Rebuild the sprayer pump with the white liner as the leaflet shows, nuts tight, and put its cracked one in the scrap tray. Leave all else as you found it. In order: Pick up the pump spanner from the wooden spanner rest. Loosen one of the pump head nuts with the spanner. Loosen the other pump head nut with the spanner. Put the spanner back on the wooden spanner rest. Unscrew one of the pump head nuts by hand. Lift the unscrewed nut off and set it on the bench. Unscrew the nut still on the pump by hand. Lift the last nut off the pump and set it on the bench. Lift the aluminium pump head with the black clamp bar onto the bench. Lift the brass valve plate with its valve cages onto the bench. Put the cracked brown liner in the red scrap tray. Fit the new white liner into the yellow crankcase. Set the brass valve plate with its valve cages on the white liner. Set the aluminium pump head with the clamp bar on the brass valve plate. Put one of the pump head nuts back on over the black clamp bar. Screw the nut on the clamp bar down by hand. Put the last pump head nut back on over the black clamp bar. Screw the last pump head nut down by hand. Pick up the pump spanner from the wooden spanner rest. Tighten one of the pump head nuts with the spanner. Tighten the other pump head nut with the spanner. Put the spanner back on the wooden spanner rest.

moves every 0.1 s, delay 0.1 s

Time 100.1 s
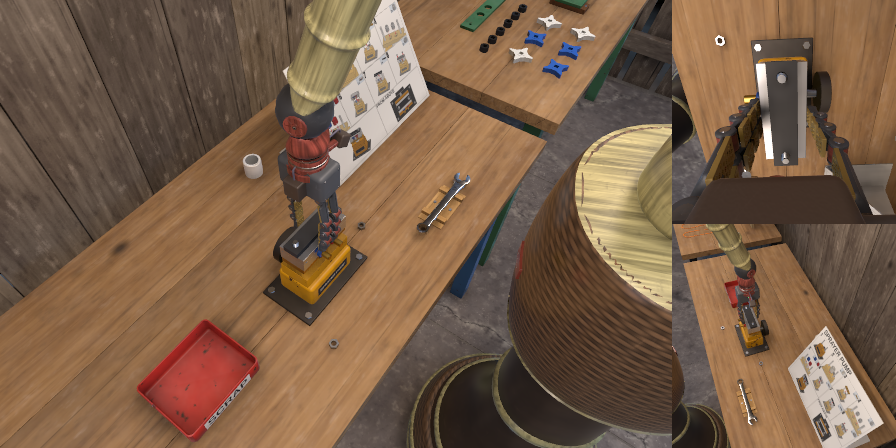C553 R486685384500600500420500559055e529521371

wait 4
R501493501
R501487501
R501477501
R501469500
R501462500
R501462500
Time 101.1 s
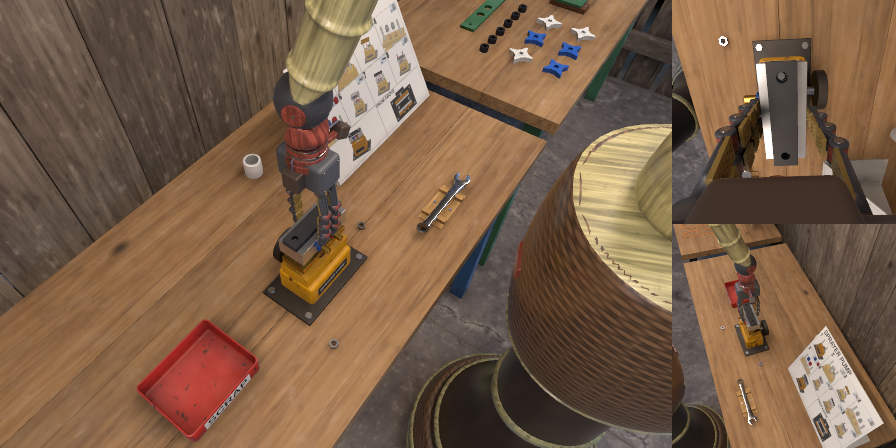C553 R486679384501600500420500559055e532516370

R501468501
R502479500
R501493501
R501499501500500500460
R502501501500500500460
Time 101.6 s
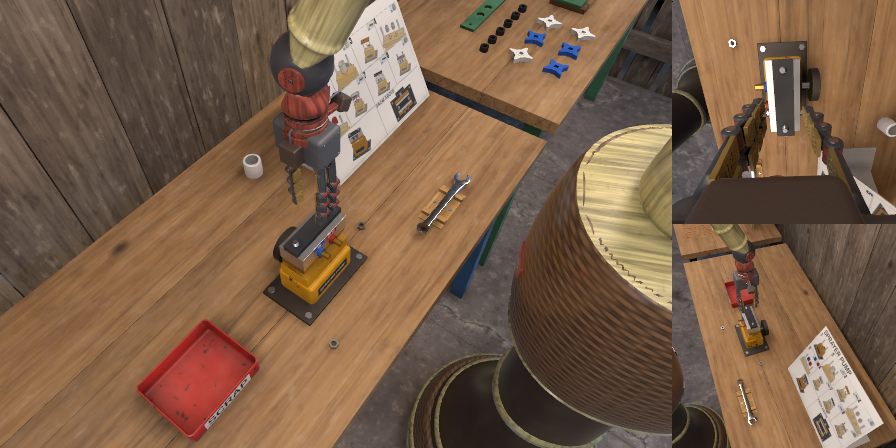C553 R486666384500600500420500559046e538507369

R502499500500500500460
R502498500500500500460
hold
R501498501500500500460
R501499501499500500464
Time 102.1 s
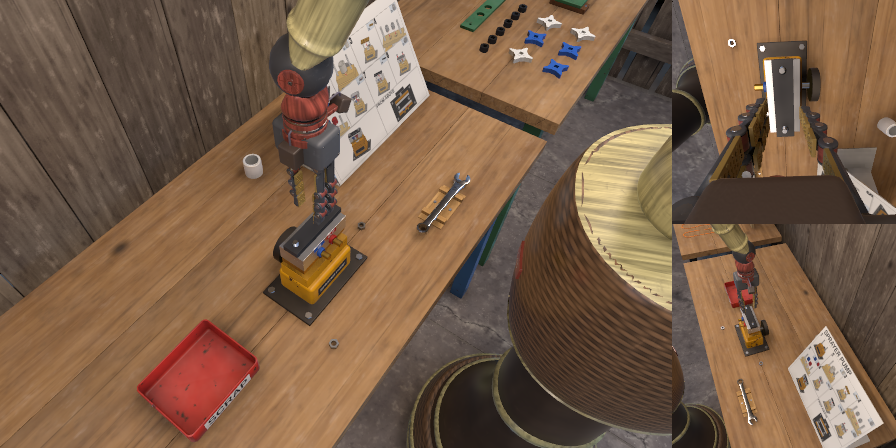C553 R486666384500600500420500559032e538507368

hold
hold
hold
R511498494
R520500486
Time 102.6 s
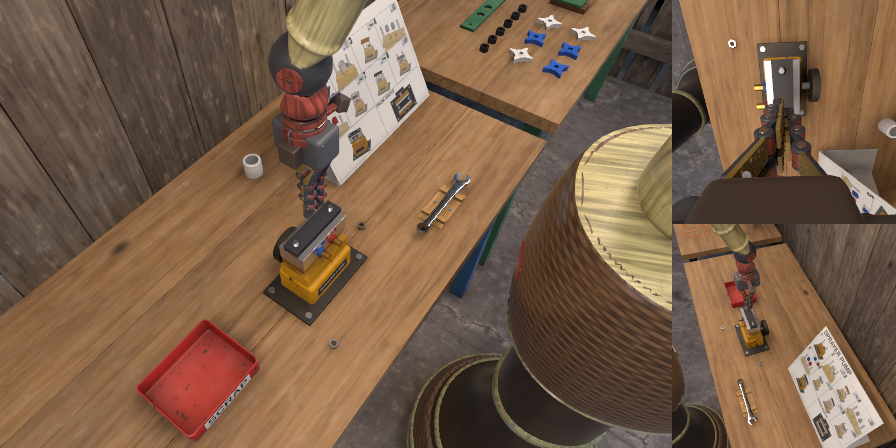C553 R485667384500600499420501559000e538507369

R529509479
R531520477
R529534479
R524543483
R521548485
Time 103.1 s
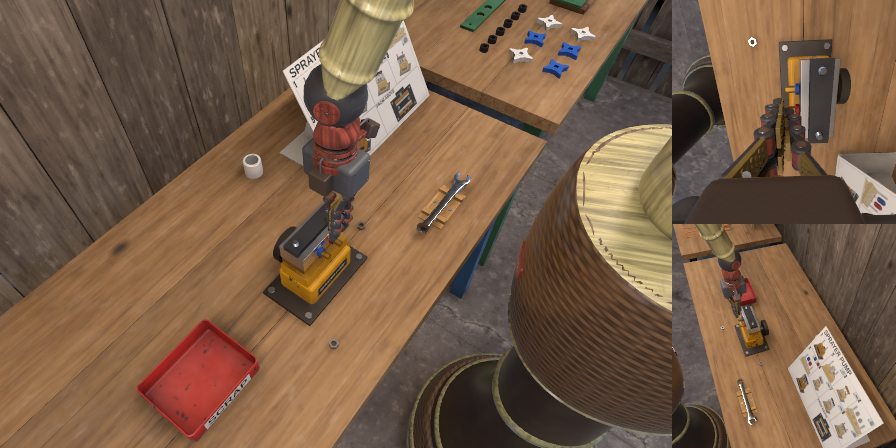C553 R498674375500600500420500559000e538509365

R520549486
R519549487
R520549487
R519546487
R517541489
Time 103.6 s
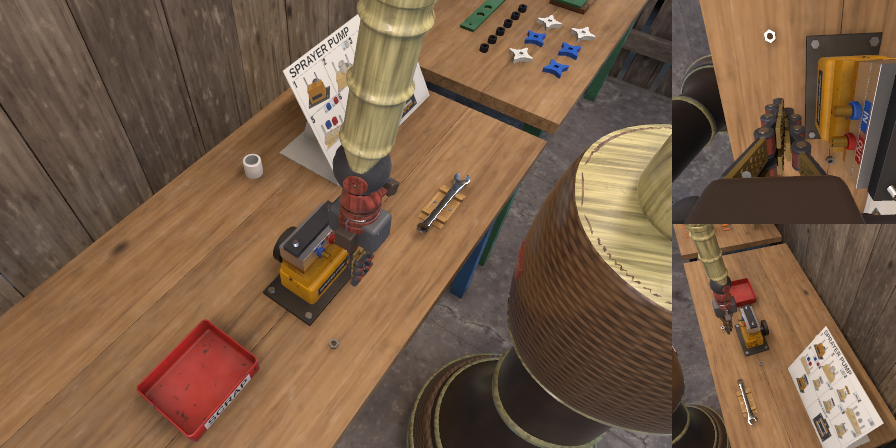C553 R507699368501600499420501559000e528528364

R511530493
R507520496
R503512499
R503509500
R501505500
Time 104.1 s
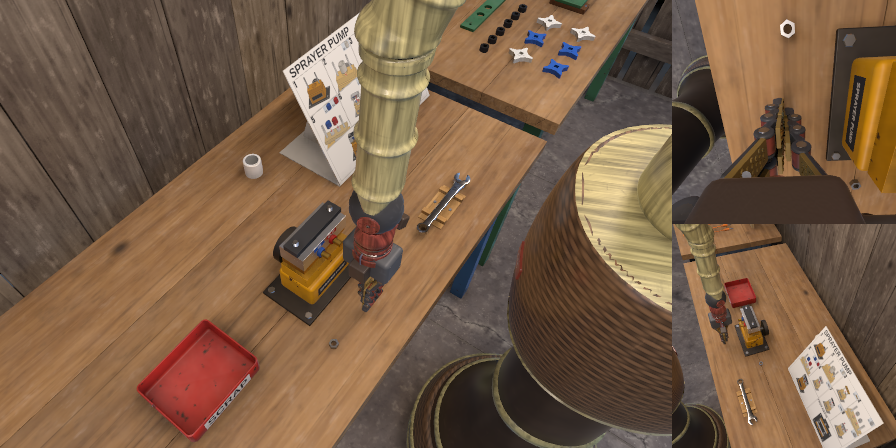C553 R512714364501600500419501559000e525542363

hold
hold
hold
R502498501500500500540
R502498501500500500540
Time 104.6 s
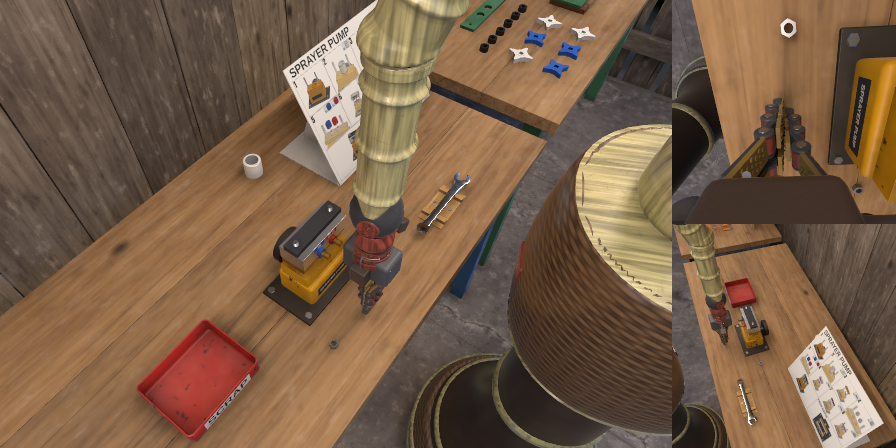C553 R512716364501600499420501559000e526543362

R501499501500500500540
R501499500500500500540
R501498500500500500540
R501498500500500501540
R502499501500500500540
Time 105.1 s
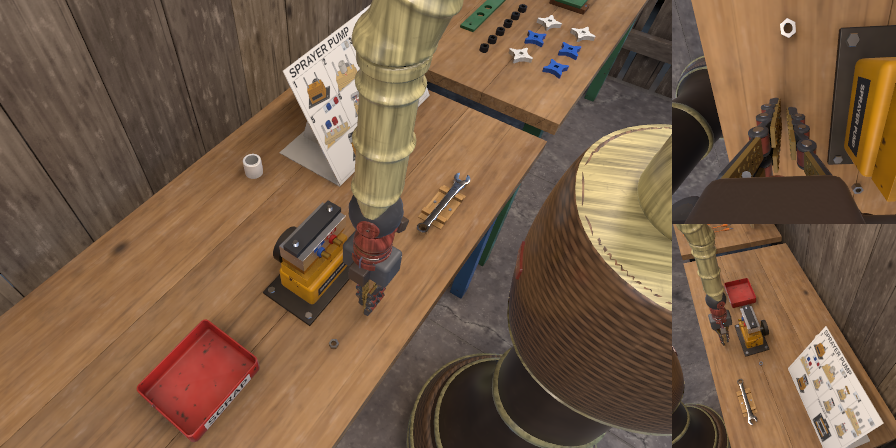C553 R512716364501600500420501559011e524543363

R502499501499500500540
R501498501499500500540
R501498500500500501539
hold
R501499500500500500500
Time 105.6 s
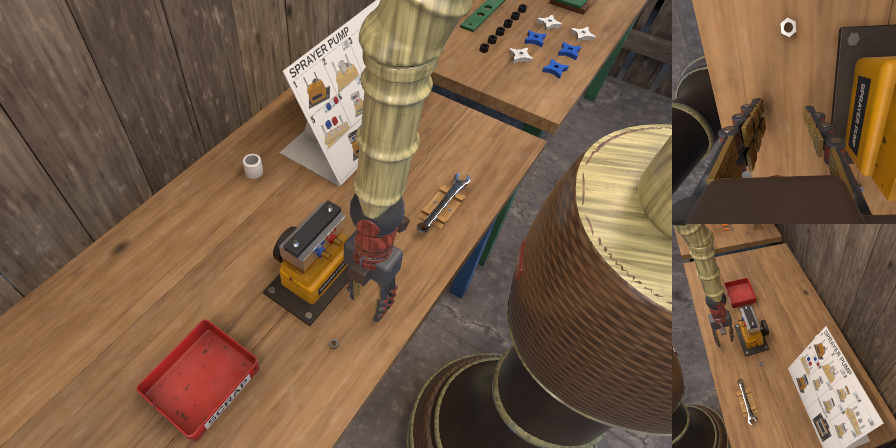C553 R512716364500600500419500559055e526543362

hold
hold
hold
hold
R501487501
R499474502500500500496
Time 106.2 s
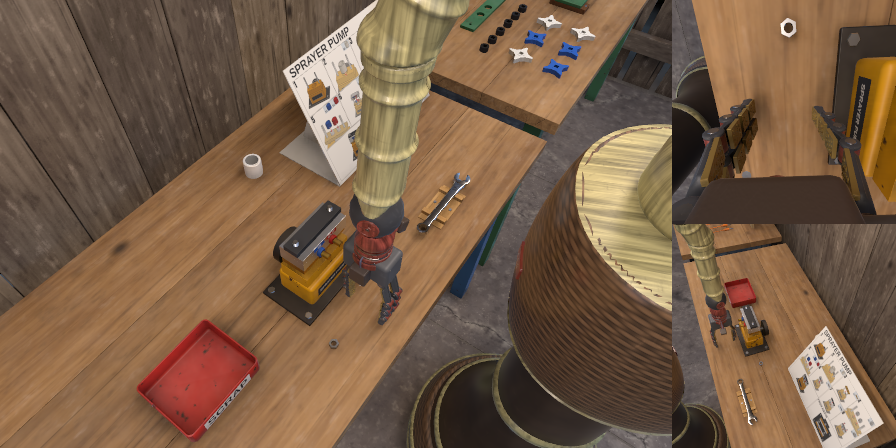C553 R512716364501600499420501559072e526543362

R493456506
R490446510
R484438514
R482440516
R478452519
